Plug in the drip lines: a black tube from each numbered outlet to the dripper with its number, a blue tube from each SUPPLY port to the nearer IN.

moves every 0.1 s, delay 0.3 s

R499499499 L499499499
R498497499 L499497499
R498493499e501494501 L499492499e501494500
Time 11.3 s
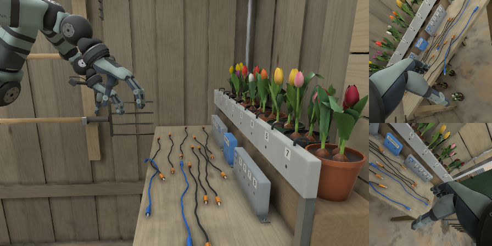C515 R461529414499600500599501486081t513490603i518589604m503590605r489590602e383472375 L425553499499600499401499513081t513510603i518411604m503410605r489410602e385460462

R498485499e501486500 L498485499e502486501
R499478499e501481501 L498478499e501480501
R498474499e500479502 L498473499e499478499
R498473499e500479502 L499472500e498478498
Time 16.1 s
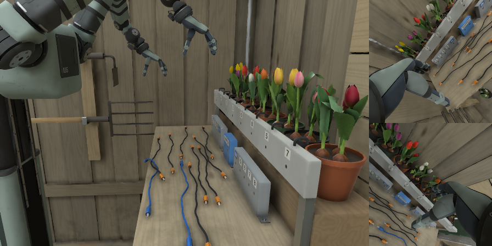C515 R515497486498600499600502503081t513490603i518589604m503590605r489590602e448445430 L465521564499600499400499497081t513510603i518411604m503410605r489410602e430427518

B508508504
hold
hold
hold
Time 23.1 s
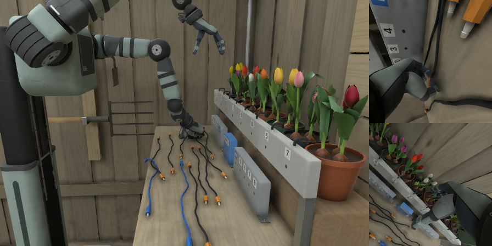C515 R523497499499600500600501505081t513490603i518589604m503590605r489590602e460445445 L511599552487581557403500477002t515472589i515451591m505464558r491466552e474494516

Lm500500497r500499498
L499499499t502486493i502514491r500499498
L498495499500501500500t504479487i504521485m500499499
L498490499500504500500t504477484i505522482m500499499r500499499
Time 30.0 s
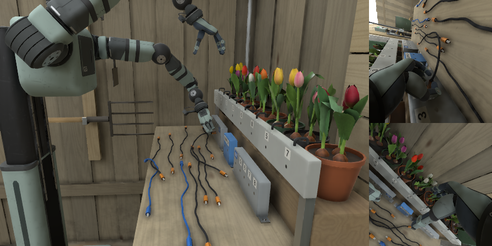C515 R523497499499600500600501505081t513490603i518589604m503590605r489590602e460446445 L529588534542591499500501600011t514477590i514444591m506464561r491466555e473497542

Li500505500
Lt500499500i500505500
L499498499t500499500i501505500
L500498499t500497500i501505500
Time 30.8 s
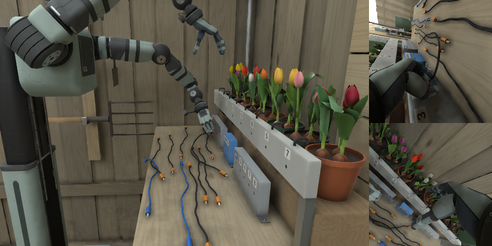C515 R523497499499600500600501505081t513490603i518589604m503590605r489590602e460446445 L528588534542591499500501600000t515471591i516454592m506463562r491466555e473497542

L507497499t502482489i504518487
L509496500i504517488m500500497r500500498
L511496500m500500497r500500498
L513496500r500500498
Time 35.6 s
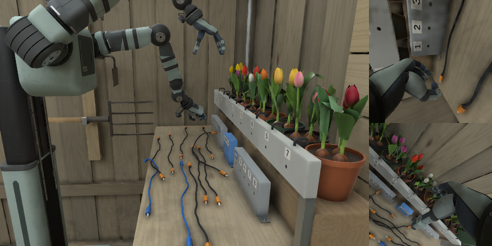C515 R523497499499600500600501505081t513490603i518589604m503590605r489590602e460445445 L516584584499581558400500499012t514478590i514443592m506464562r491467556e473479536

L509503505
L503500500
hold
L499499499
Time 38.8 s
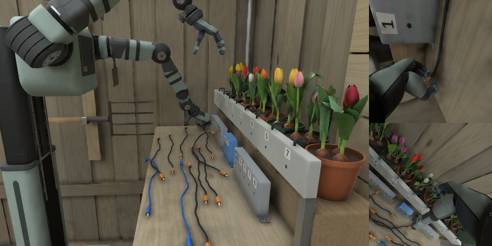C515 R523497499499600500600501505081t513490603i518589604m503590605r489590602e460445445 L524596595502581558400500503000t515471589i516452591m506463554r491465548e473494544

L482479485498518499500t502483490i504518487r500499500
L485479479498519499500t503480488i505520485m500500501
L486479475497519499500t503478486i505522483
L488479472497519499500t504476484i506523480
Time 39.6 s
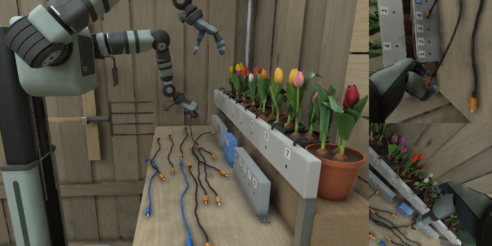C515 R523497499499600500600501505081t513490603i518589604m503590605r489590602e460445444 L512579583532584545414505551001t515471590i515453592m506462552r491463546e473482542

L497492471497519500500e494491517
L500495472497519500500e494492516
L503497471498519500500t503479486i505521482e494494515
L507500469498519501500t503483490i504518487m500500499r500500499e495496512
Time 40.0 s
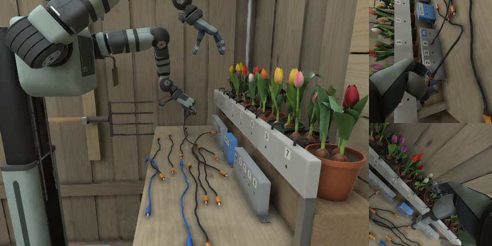C515 R523497499499600500600501505081t513490603i518589604m503590605r489590602e460446445 L510573571542585532432507573001t515471590i516453592m506462552r491463546e472479544

L510502468498519501500t502487493i503515490e496500511
L513503473498519501500t502489495i503513492e497506512
L515503480498518501500e498513512
L519504489498518501500
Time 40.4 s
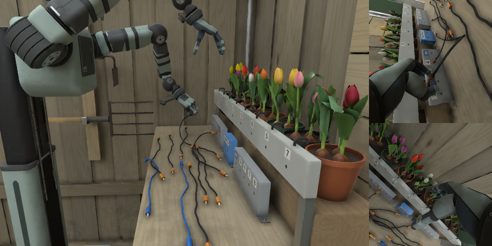C515 R523497499499600500600501505081t513490603i518589604m503590605r489590602e460446445 L512572558549586516455510589001t515471590i516452592m506462552r491463546e469476550

L520505495498517502500
L517504498498513501500t502486493i503514491m500500501r500500501e495528517
L513502500499508500500t502483491i504516488e494522516
L507499501500504500500t503481489i505518486
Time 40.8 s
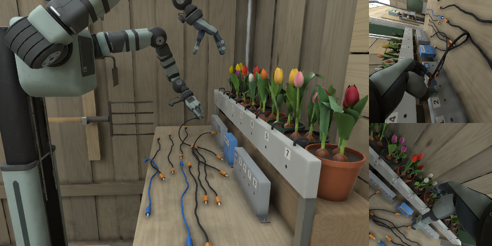C515 R523497499499600500600501505081t513490603i518589604m503590605r489590602e460446445 L519574549550587499480512597002t515472590i515453592m506462551r491463546e468480554

hold
Lt502486493i503514490m500500499
L499499499t502488495i503513492
Lm499500500
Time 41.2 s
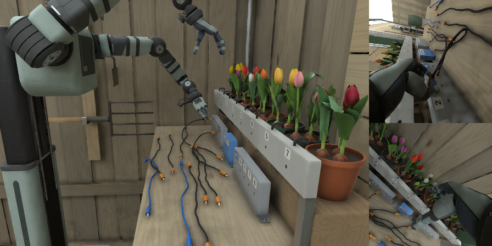C515 R523497499499600500600501505081t513490603i518589604m503590605r489590602e460445444 L525575549548587490494514599002t515472590i515453592m506462552r491463546e467489560

Lm500500501
L499500498
L499508496500501501500
L500517493500502503500
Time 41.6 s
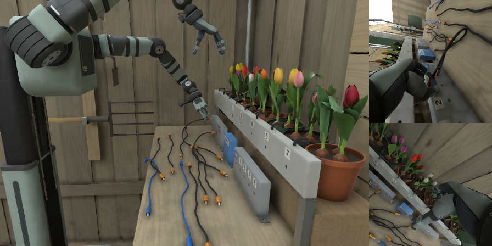C515 R523497499499600500600501505081t513490603i518589604m503590605r489590602e460445444 L525575549548587491494514599002t515472590i515453592m505462552r491463546e466489560

L502523491500502504500
L503524491500502504500
L504519493500502503500
L505511495500501502500
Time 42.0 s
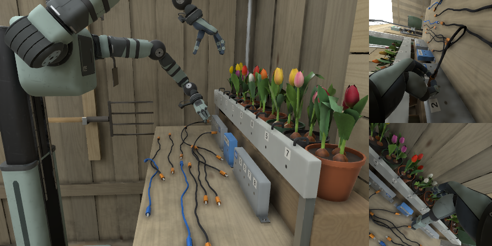C515 R523497499499600500600501505081t513490603i518589604m503590605r489590602e460445444 L526579548546588490496514599002t515472590i515453592m506462553r491463546e466494560

L505503497
L505499498
L506498498
L506498499
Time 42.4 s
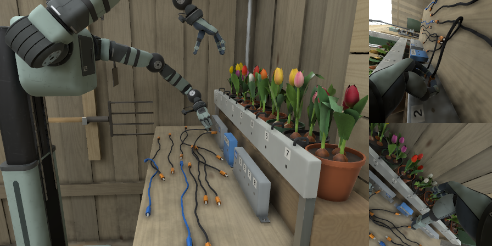C515 R523497499499600500600501505081t513490603i518589604m503590605r489590602e460445444 L528588545541591488498514599002t515472590i515453592m506462553r491463546e464508560

L506497499t501486493i503514490
L507497499t501483491i504516488
L506497499t501481489i504518486
L504497499t502479488i505520484
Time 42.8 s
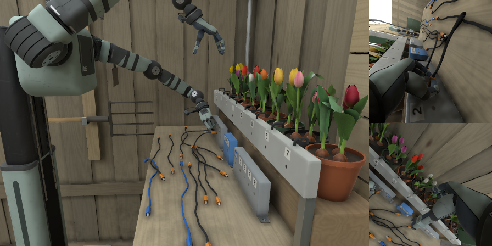C515 R522497499499600500600501505081t513490603i518589604m503590605r489590602e460445444 L531588545540591488498514599002t516472590i515453592m506462553r491463546e461516561

Lt502477486i505522482
Lt503475484i506523479
hold
L501497498
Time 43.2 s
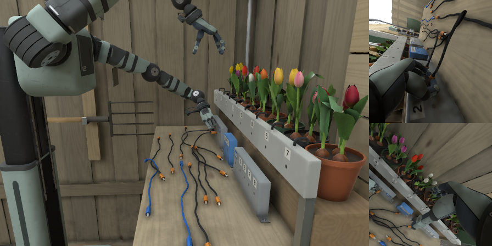C515 R522497499499600500600501505081t513490603i518589604m503590605r489590602e460446445 L532588545540591488498514599002t516472589i516453591m506462553r491463546e460518561

L499498498t501481489i504519485e500502499
L498498498t500493497i501508496
Lt500501500i500501500
Li501500500
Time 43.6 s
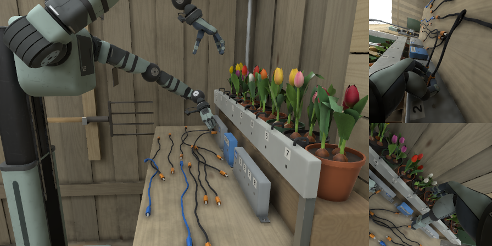C515 R522497499499600500600501505081t513490603i518589604m503590605r489590602e460446445 L532588545540591488498514599001t516471589i516453591m506462553r491463546e460518561

Lt500501500i501500500
L495498496i500500499e504492500
L491497496t500503500i499498499e507484500
L488497497t499505500i498493499m500501503r500501502e509480499
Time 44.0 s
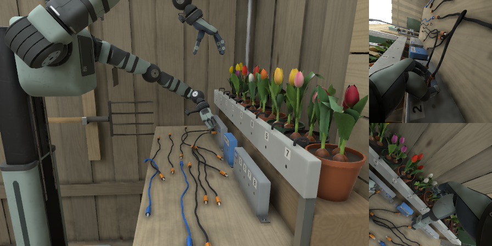C515 R523497499499600500600501505081t513490603i518589604m503590605r489590602e460446445 L532588546541591488497514599004t516473590i515451592m506462553r491463546e460518560

L488496498t499506501i499493500m500502506r500501504
L491496499t499503501i500496501m500502506r500501504
L495497498t499500500m500500505r500501505
Lt499498500i500501500m500500504r500501504
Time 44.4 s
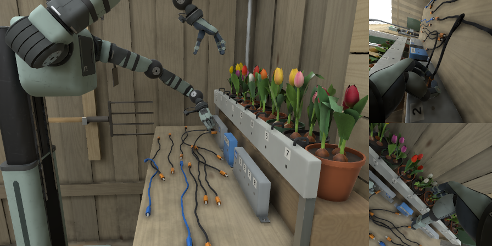C515 R523497499499600500600501505081t513490603i518589604m503590605r489590602e460445444 L530588545541591488497514599008t516476590i515448591m506462553r491464547e463512560

Lt500497500r500501504
Lt500498500
hold
L497498497
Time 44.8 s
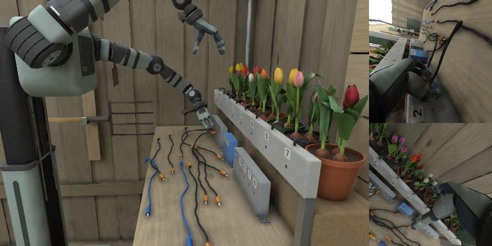C515 R523497499499600500600501505081t513490603i518589604m503590605r489590602e460446445 L528588545541591488497514599012t515478590i515444592m506464560r491465553e464509560

L496497497
hold
hold
hold
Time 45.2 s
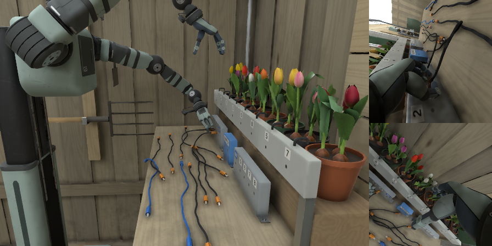C515 R523497499499600500600501505081t513490603i518589604m503590605r489590602e460446444 L528588545541591488497514599010t515476590i515445592m506464562r491466555e464509560

L498499498t500498500i500503500
L499500498t500496500i501505500
Li501505500
L497499498t500497500i501505500
Lt500501500i500505500
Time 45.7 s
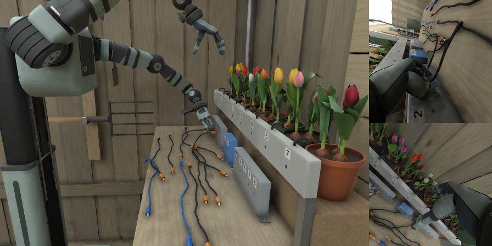C515 R523497499499600500600501505081t513490603i518589604m503590605r489590602e460446444 L528587545541591488497514599009t515476590i515446592m506464562r491466555e465508559

L499498498t500503500i500505500
L499498498i501505500
L499498498i501505499
L501497498i501505499e497505503
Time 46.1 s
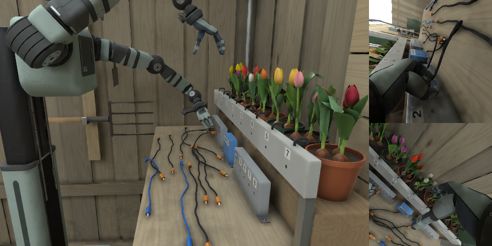C515 R523497499499600500600501505081t513490603i518589604m503590605r489590602e460446445 L528588545541591488497514599003t515473590i516452592m506464562r491466555e464508559

L503497498i500501500e496508504
L505496498500500500500t500493498i501505497r500500499
L507496499t500486494i502510492m500500498r500500497
L509495498t501480490i503515487m500500497
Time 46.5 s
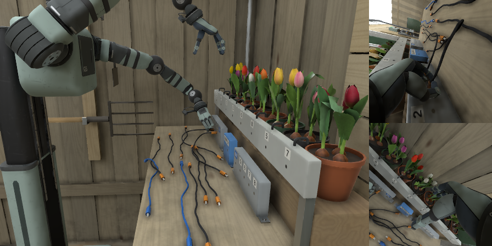C515 R523497499499600500600501505081t513490603i518589604m503590605r489590602e460445444 L529588545540591488497514599003t515476590i516458591m506464562r491466555e464509560

L511495498t501481490i503517486r500500498
L514493499i503516487m500500497r500500498
L516492500t500483492i503516488r500500498
L516492500t500484493m500500497r500500498
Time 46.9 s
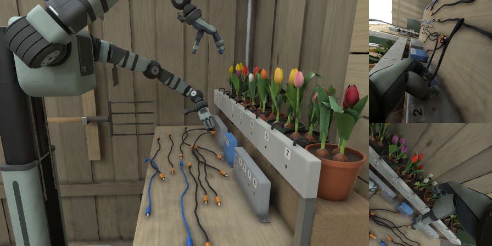C515 R522496499499600500600501505081t513490603i518589604m503590605r489590602e460446445 L529588545539591488498514599000t517473589i517458591m506464560r491466553e461515561

hold
Li503516489m500500497r500499498
hold
hold
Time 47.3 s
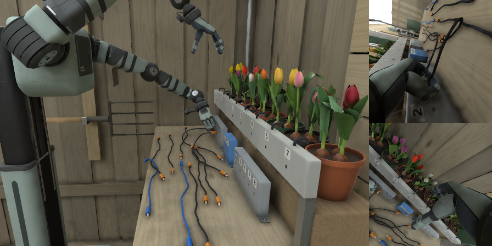C515 R521496499499600500600501505081t513490603i518589604m503590605r489590602e460446445 L530588545538591487498514599000t518471588i517459590m506464557r491466550e460518561

L517491498m500499499r500499498
L519490497
hold
Lt497484492i503514489m500499499
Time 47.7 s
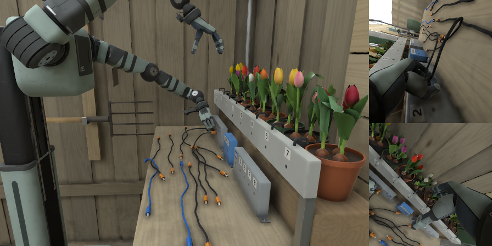C515 R521496499499600500600501505081t513490603i518589604m503590605r489590602e460446445 L530588545539591487498514599000t518471588i517459589m506464554r491465548e460518560

Lt497483490i503515487
Li504515487
hold
L507494498
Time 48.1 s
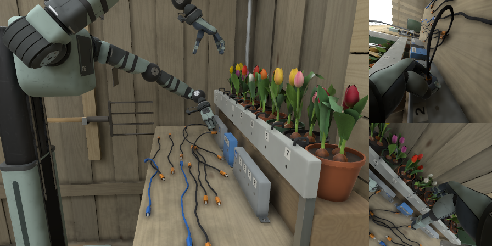C515 R522497499499600500600501505081t513490603i518589604m503590605r489590602e460446445 L532588544540591487499514599000t521468589i517462590m506462553r491464546e461518560

L503497497t497485491i503511490
L499498497t498487493i502509492m500500501r500500501e501499498
L498497497t496496498i500499497m500502503r500500503
Lt494507501i498486501m499501507r501502507
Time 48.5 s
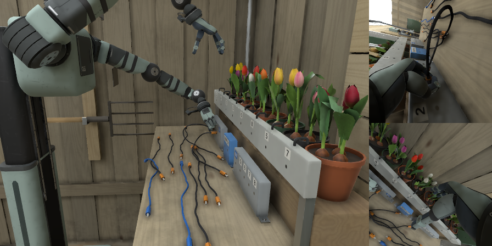C515 R522497499499600500600501505081t513490603i518589604m503590605r489590602e460446445 L532588544541590488499514599000t521467589i517462590m506462552r491464546e460518560

Lt494513503i498482502m499501508r501501505
L497497495t495513503i498485502r500501505
L494497496t496510501r500500504e505490499
L489497497t498504499m500500502r500500504e509482499
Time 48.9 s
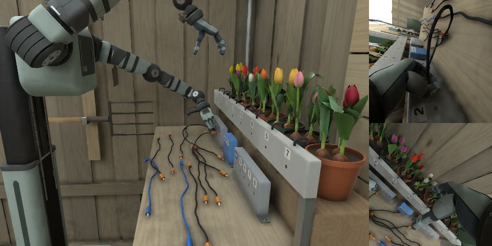C515 R523497499499600500600501505081t513490603i518589604m503590605r489590602e460446445 L532588544541590488498514599000t518470590i516453590m505464557r492466550e460518560

L486498499t500500498r500499504e509479498
L488498501r500500501e505484497
L491498500
L495498499r500500499
